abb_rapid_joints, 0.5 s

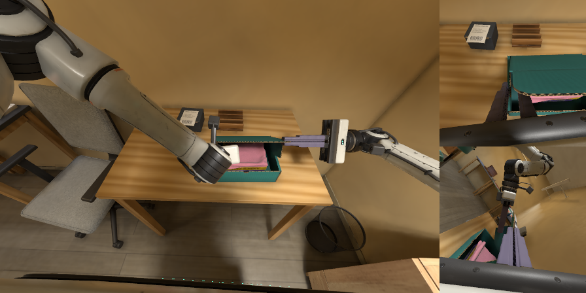R joints 53 53 -68 67 -14 82 24, 485 -183 226, -5 100 0, 65 3 76, 2. L joints 111 5 -130 116 -130 69 137, 498 37 144, 69 3 -72, 13 -99 8, 18. Torso joints 387. Base. Head 3 49. Camera 148 4 574, 66 3 -75, 5 -100 0
T_ROB_R: MoveAbsJ [52.9,53.4,-68.2,66.7,-13.9,81.8,24.1], vmax, fine, tool0;
T_ROB_R: g_MoveTo 1.9;
T_ROB_L: MoveAbsJ [111.1,4.6,-129.8,115.9,-130.5,68.9,136.8], vmax, fine, tool0;
T_ROB_L: g_MoveTo 18.4;
Set_torso [387.3];
Set_base [0.0,0.0,0.0];
Set_head [2.9,48.7];

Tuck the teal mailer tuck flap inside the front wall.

T_ROB_R: MoveAbsJ [52.5,53.1,-67.9,66.3,-14.1,82.0,22.3], vmax, fine, tool0;
T_ROB_R: g_MoveTo 0.3;
T_ROB_L: MoveAbsJ [116.5,14.8,-128.8,127.8,-130.5,71.4,133.3], vmax, fine, tool0;
Set_base [0.2,0.1,0.0];
